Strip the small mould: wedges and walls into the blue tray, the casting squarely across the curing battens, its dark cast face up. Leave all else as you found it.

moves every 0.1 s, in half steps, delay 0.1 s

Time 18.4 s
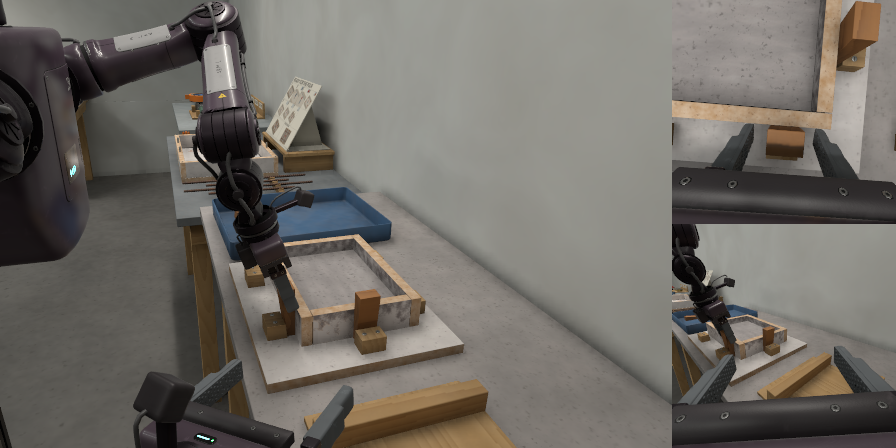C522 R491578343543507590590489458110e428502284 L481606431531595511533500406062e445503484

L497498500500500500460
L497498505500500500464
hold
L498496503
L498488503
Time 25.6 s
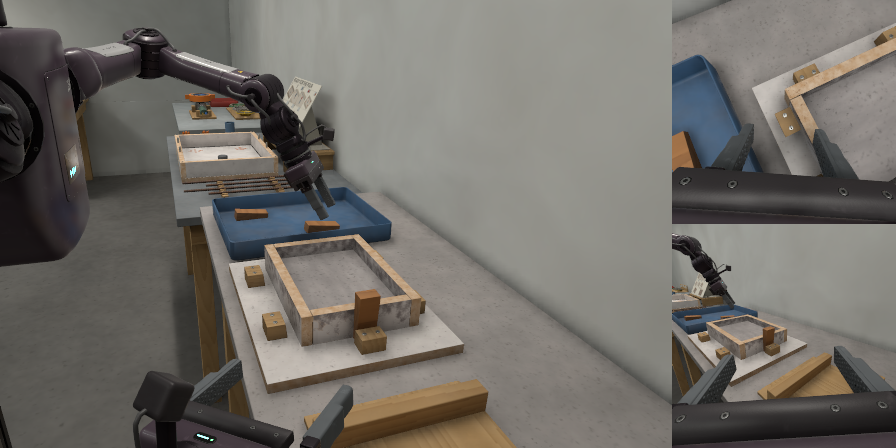C522 R490578343543507590590489458110e428502284 L498595506549587493477505403066e395514533

L520494399504536505500
L520494399504536505500
L520494399501538506500
L520494399501538506500e568484460
L521494402502536504500e572484451
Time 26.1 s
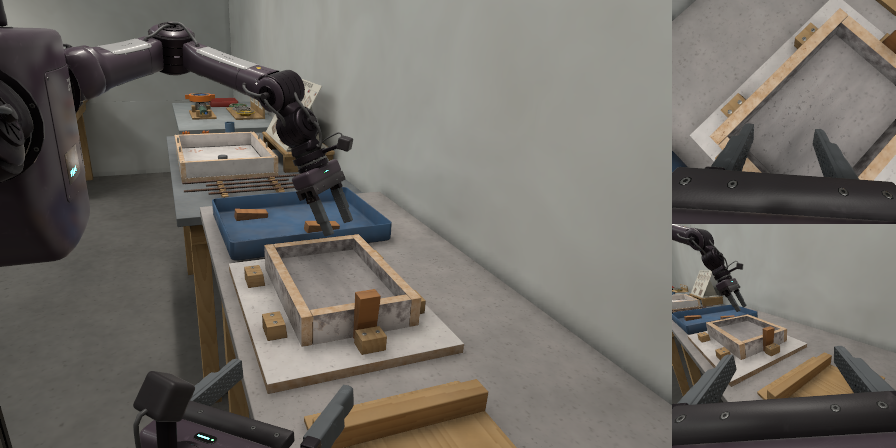C522 R491578343543507590590489458110e428502284 L504593478539590480445505416066e413511525

L521496402502536504500e570488447
L519498401501536506500
L519498401501536506500
L519496401502536504500
L518496402502536504500
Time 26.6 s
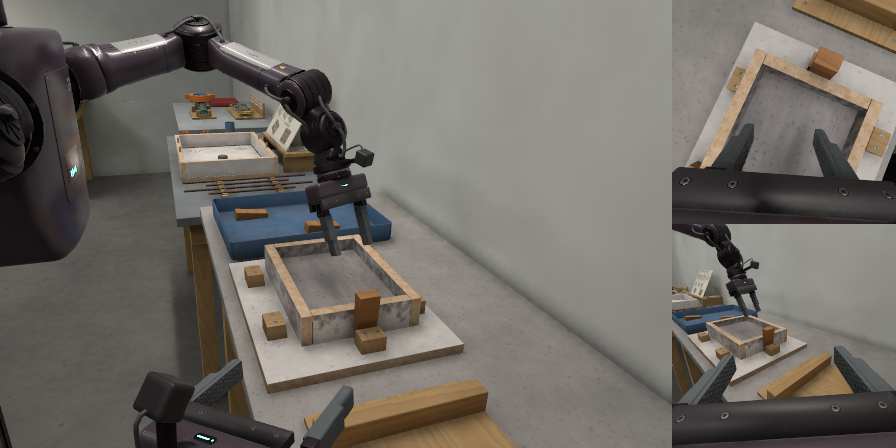C522 R491578343543507590590489458110e428502284 L510593450525592470420503440066e431508510

L517498407502536504500
L513498426502528504500
L507498449500520503500
L503496475
L499498494
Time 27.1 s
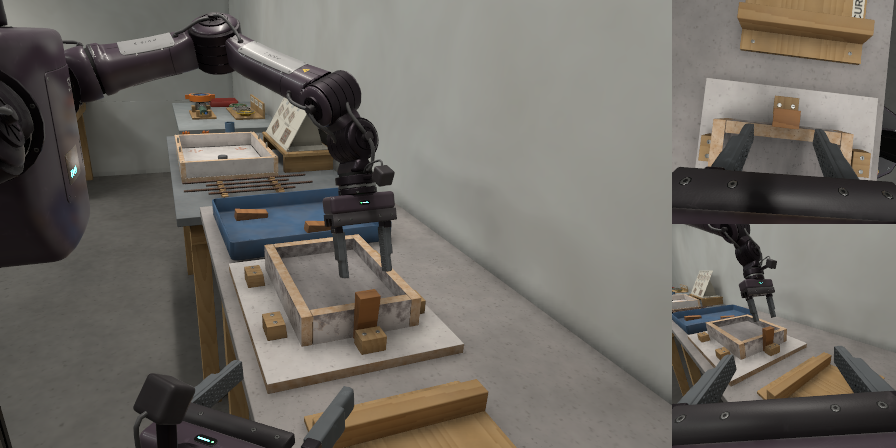C522 R491578343543507590590489458110e428502284 L514593427512594467406500466066e443507490

hold
hold
hold
hold
L499514494500502500500
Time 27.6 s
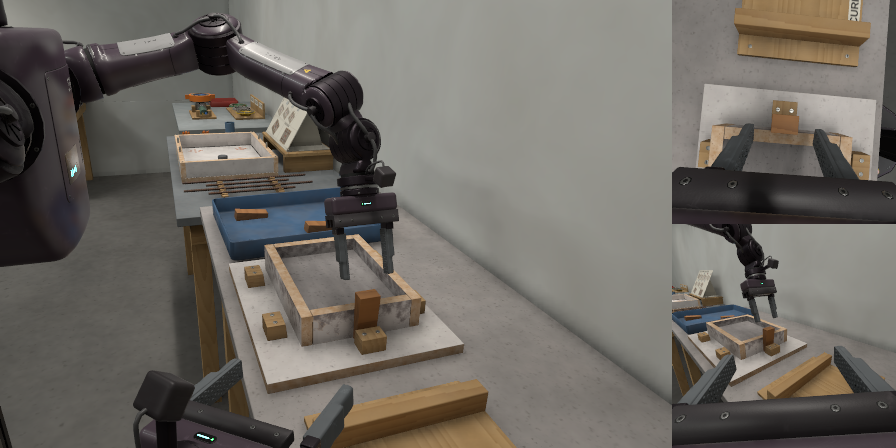C522 R491578343543507590590489458110e428502284 L515593426512593466406500466066e444507490

L500532490
L499544487
L500546490
L499540494
L498532499
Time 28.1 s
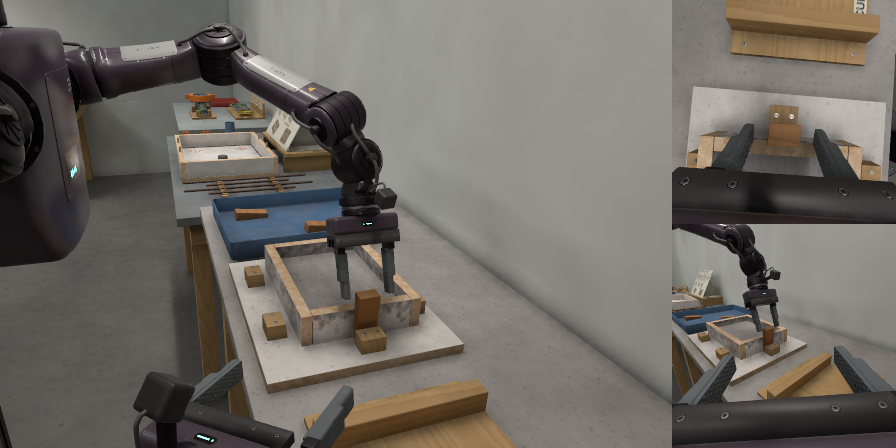C522 R491578343543507590590489458110e428502284 L515601424511593466406500467066e446512487

L497516500
hold
hold
L499498502500500500460
L499498502500500500460
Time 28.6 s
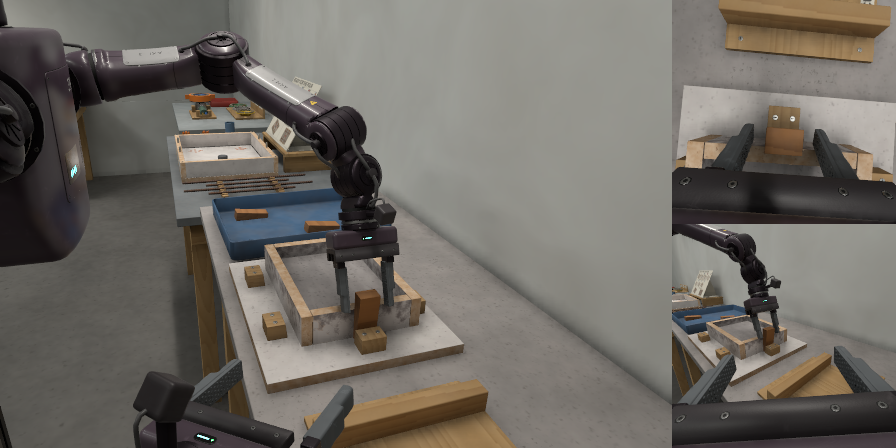C522 R491578343543507590590489458110e428502284 L515606423512593466406500467066e447515486

L496500502500500500460
hold
hold
L497498500500500500460
L497498500500500500461
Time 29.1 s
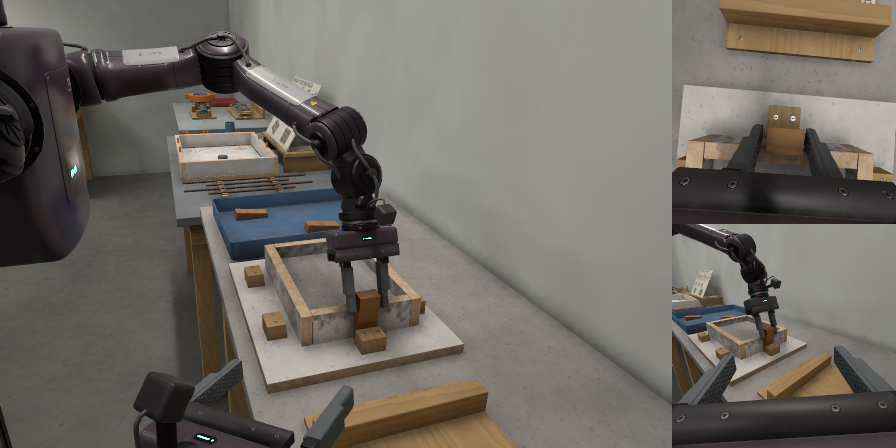C522 R491578343543507590590489458110e428502284 L515606423511593466406500467039e447515486

hold
L497496500
L497488500
L497478500
L497456500
L496440502
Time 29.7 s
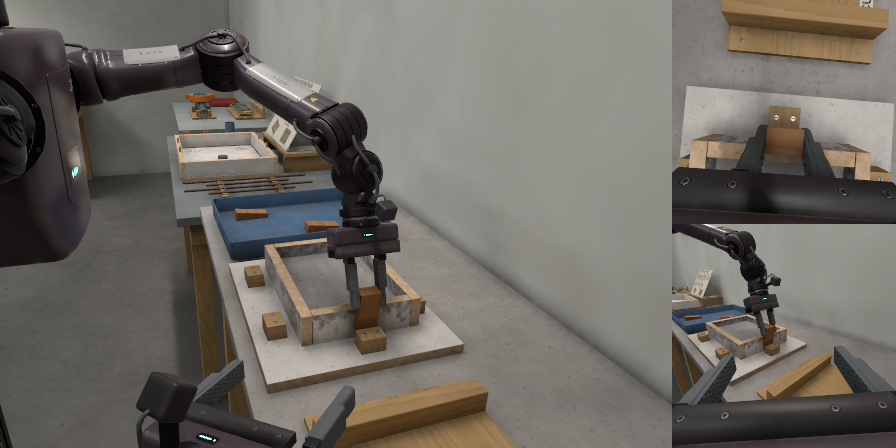C522 R491578343543507590590489458110e428502284 L516603423512593466406500467035e446514486

L496424509500498497500
L496414519500494497500
L494438553498482499500
L493472581498470496500
L493494596496464495500
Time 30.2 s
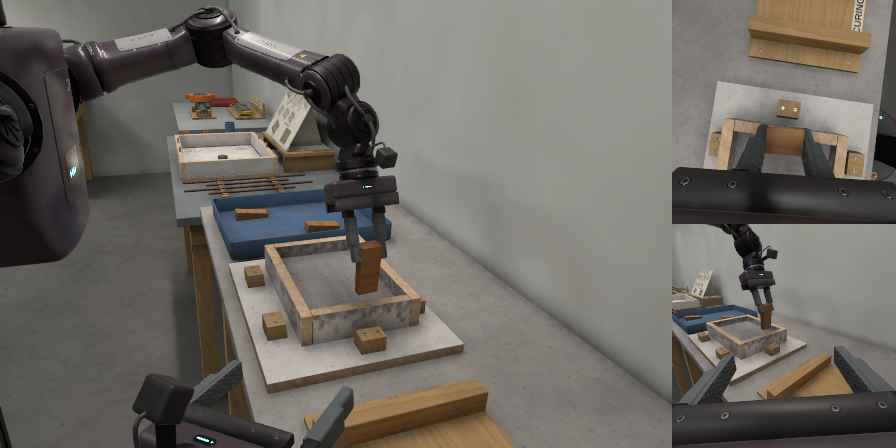C522 R491578343543507590590489458110e428502284 L515586431517593467409501458035e442504492

L493498596496464495500
L493500593497464493500e458504556
L491500592497464493500e457504550
L493498593497464493500
L493498596497464493500
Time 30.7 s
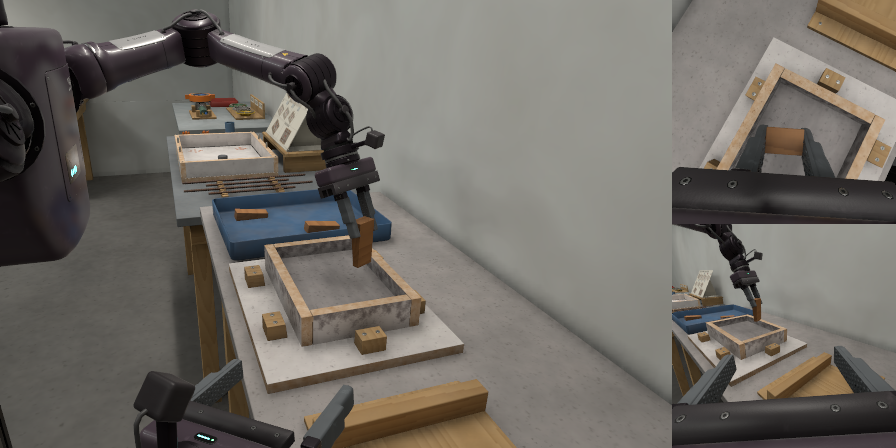C522 R491578343543507590590489458110e428502284 L514586457533591473429504430035e429505511

L492498597499466494500
L492498597499466494500
L491498595497464493500
L491500595496464495500
L491500595496464495500
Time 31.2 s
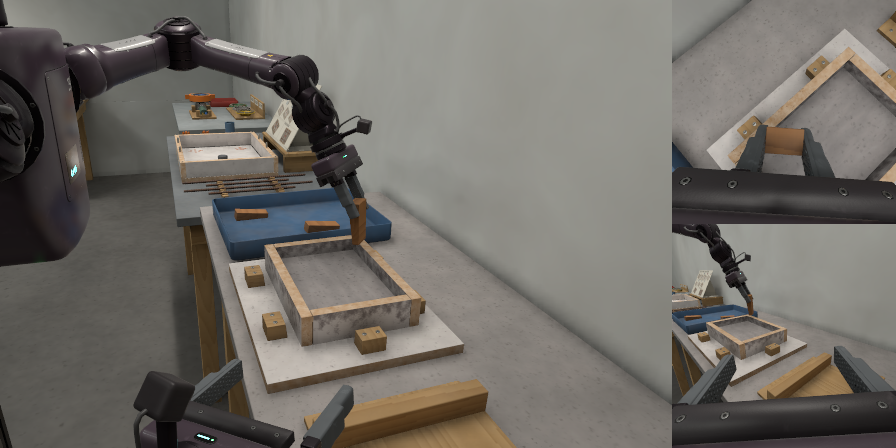C522 R491578343543507590590489458110e428502284 L513585483545588484457506410035e416509523

L492500597497464493500e464504519
L490502596497464493500
L490504596497464493500
L489510598499464494500
L490512596499464494500
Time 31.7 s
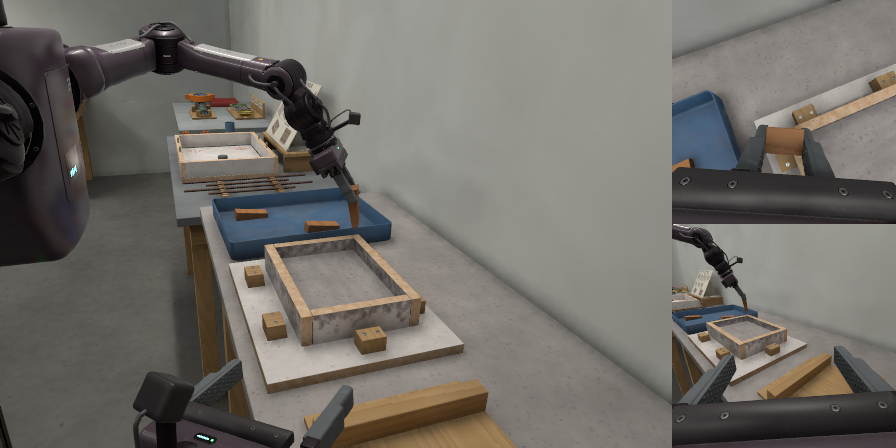C522 R490578343543507590590489458110e428502284 L512587509553585498490504401035e405511529

L490516596497464493500
L490518596497464493500
L489522595497466493500
L489522591499468494500
L492520573499474494500
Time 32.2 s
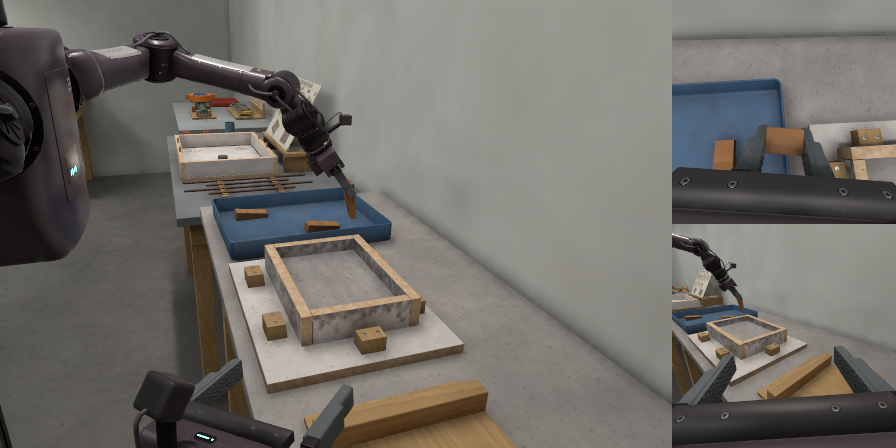C522 R491578343543507590590489458110e428502284 L510592536555582515523501403035e399516532

L493514551498480496500e506504499
L494506525500490497500
hold
hold
L497498500
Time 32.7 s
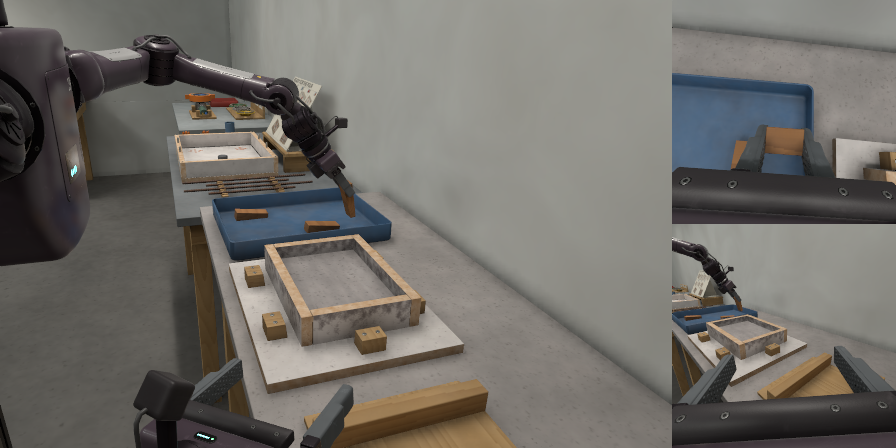C522 R490577343543507590590489458110e428502284 L510595545555581521535500406035e399518532

L497502500500500500508
L496520499
L494540498500498500500
L490558497
L485566494
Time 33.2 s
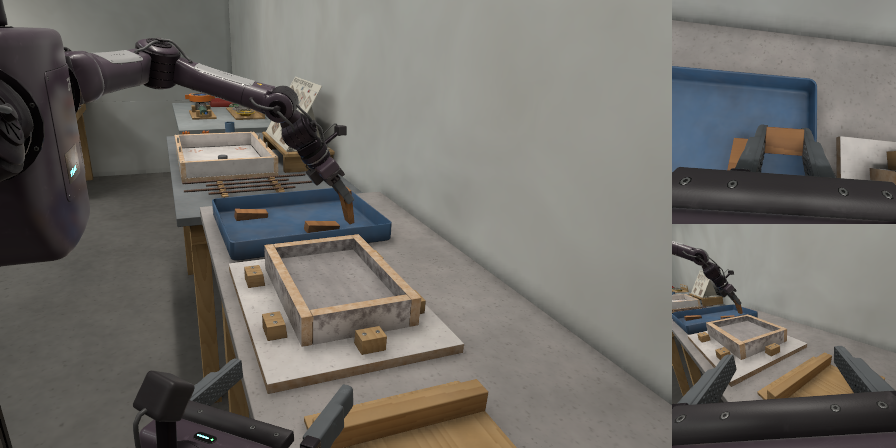C522 R490578343543507590590489458110e428502284 L509601545555581521536500407036e399519532

L471554489
L457536484
L448528480
L444534479
L454540485
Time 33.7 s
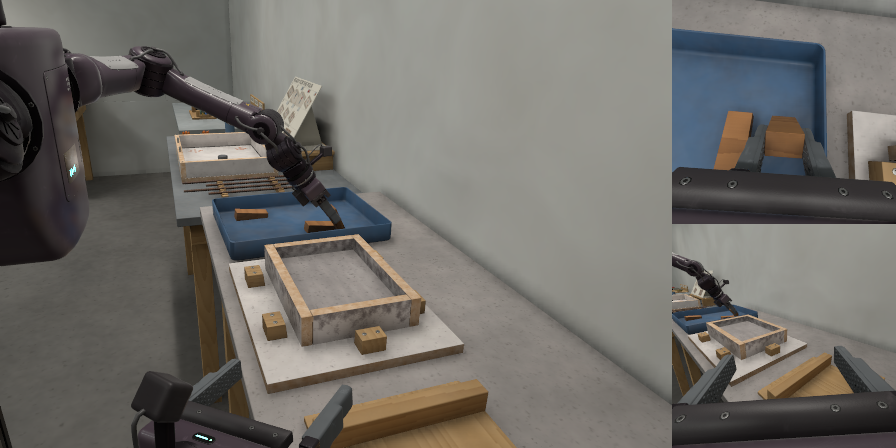C522 R490577343543507590590489458110e428502284 L500613541556580522536500407036e394524534

L465544487
L475544490
L483538496499500502512e508506499
L491522499
hold
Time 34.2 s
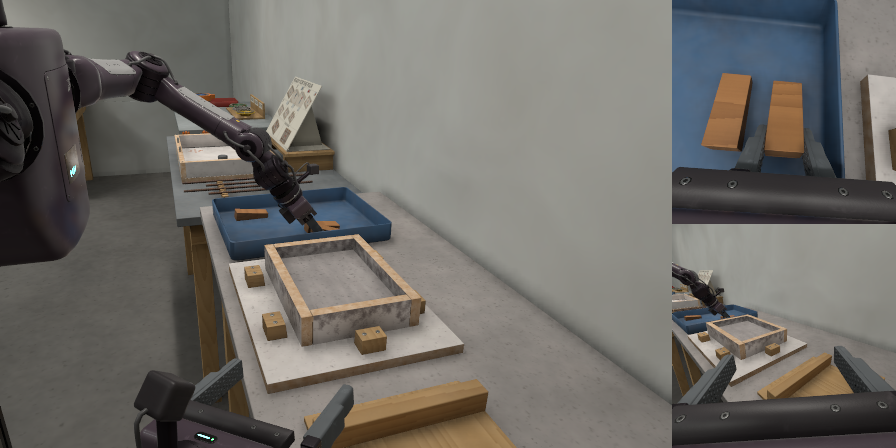C522 R491578343543507590590489458110e428502284 L493623539555581521536500407036e390527534

hold
hold
hold
hold
hold
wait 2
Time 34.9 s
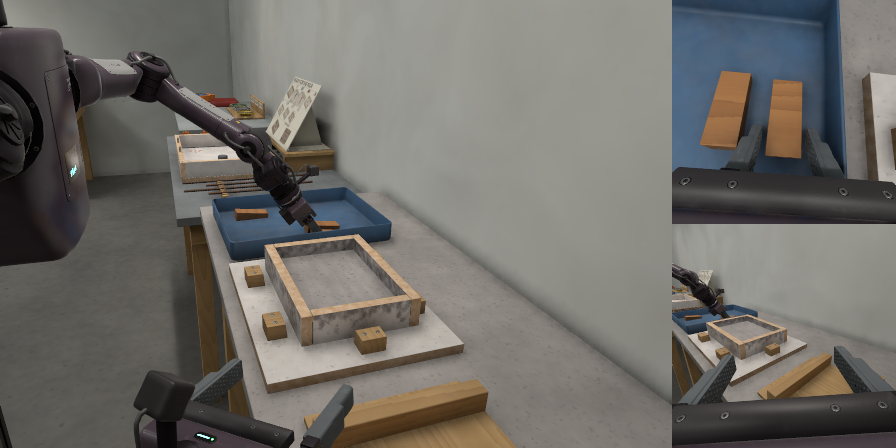C522 R491578343543507590590489458110e428502284 L493623539555581521536500407048e391527534

L498476499
L498448499
L497420498500502500500
L496406492502504501500
L494414471500516503500
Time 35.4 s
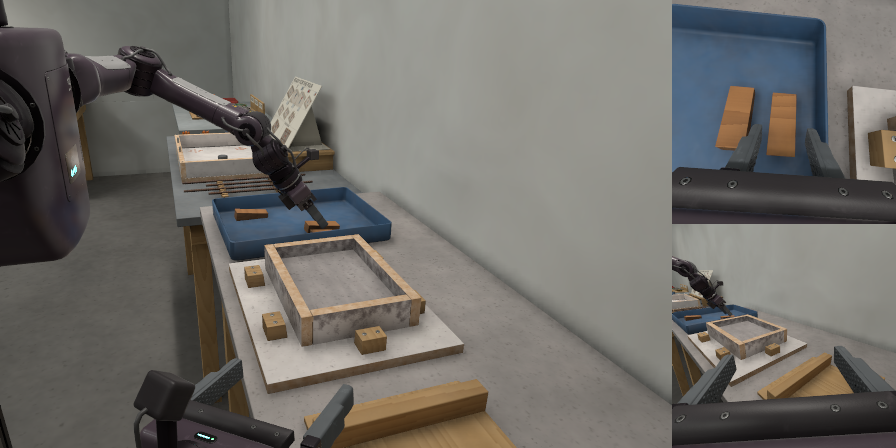C522 R491577343543507590590489458110e428502284 L493611538555581521535500406048e387524535

L493436448501528506500
L491462437503534507500
L490480434503536507500e498486499
L489490433503536507500
L489494433504536505500
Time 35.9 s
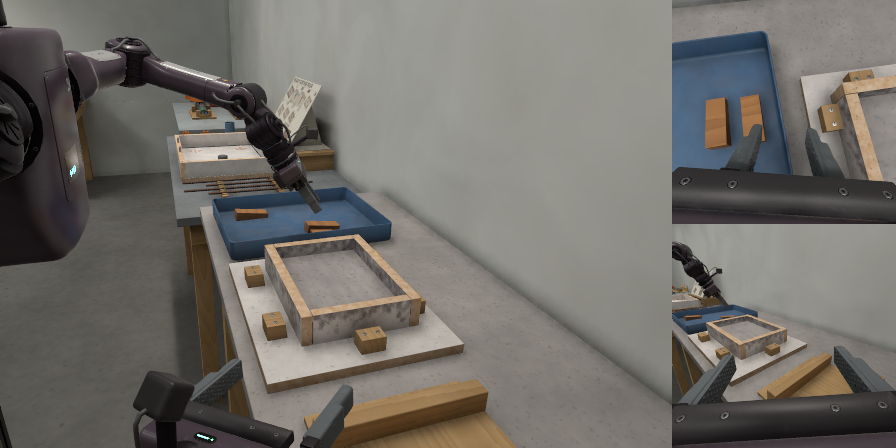C522 R491578343543507590590489458110e428502284 L491598523555583507507503400048e382519535

L488494435502536504500
L488494435501536506500
L488496435503536507500
L488498435503536507500
L486498434503536507500
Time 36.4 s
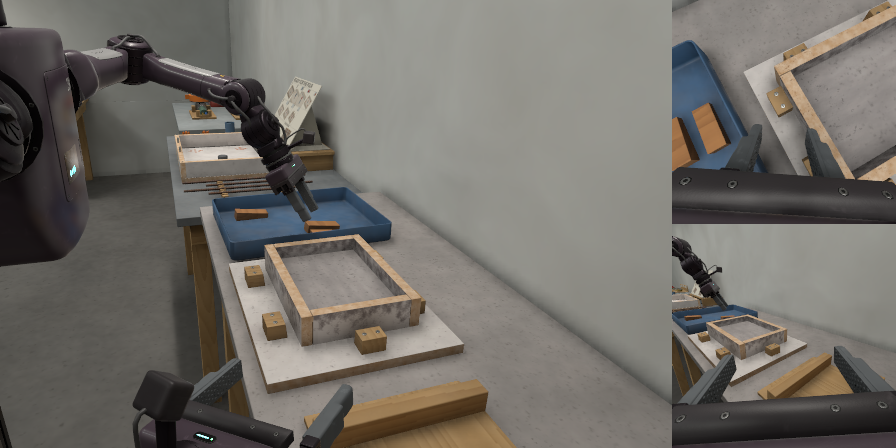C522 R490577343543507590590489458110e428502284 L488597505550586492473506404048e384518535

L486496434501536506500
L486498434501536506500e532482493
L485500435503536507500e535480493
L487500436503536507500e537488492
L487502436503536507500
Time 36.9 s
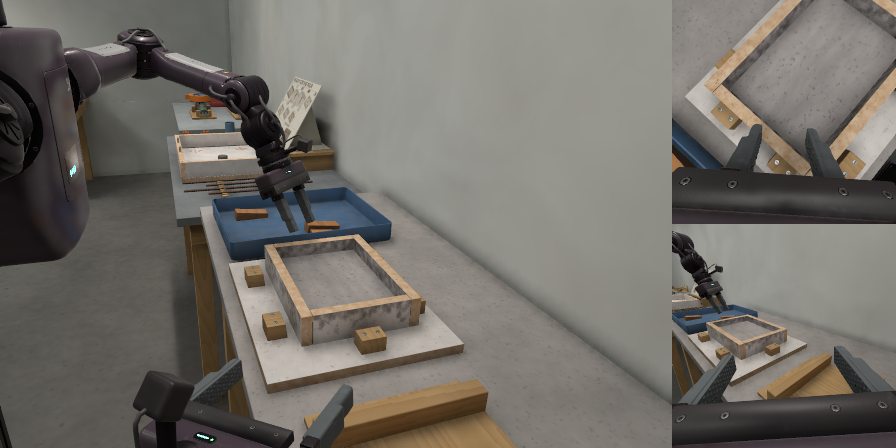C522 R490578343543507590590489458110e428502284 L484597487539590478442506419048e391515534

L487502436501538506500
L484502437501538506500
L484502437503536507500
L484502437503534507500
L485502438501536506500
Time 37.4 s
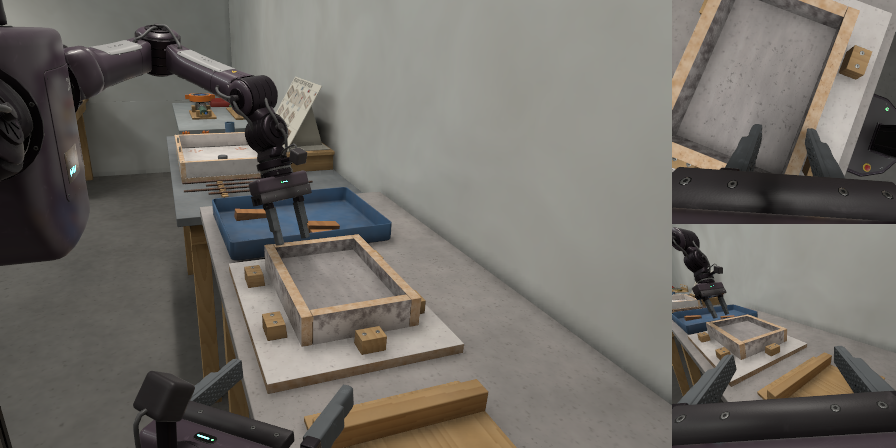C522 R490578343543507590590489458110e428502284 L480598469524592469417503444048e402512530

L485502442502534504500
L488502455502528504500
L489500467500520503500
L494500484e515490489
L495500497500502500500e507490493
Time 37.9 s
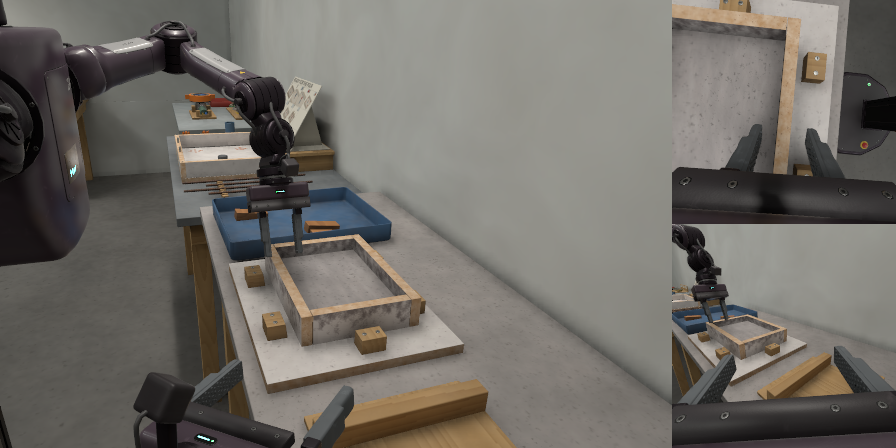C522 R491578343543507590590489458110e428502284 L477598456512593466406500467048e412511525

Le505500496
hold
L499500502500500500500
L500502500
L499516494
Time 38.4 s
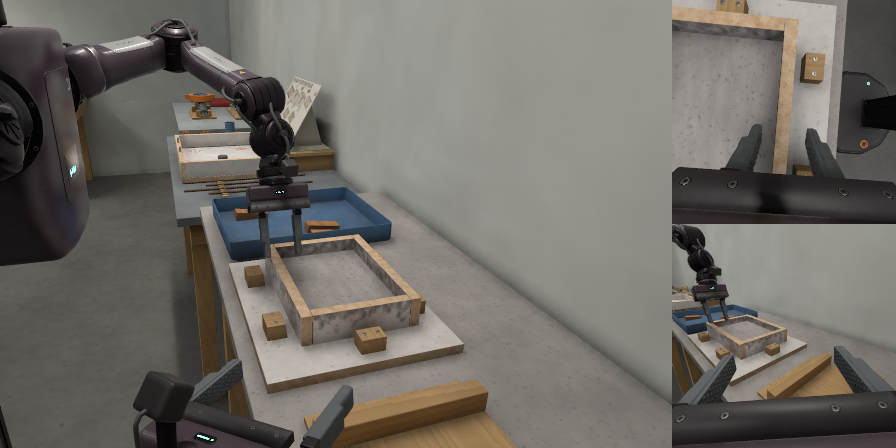C522 R491578343543507590590489458110e428502284 L477599456512593466406500467048e413510525

L501534488
L504546488
L504550491
L501544496
L498534499
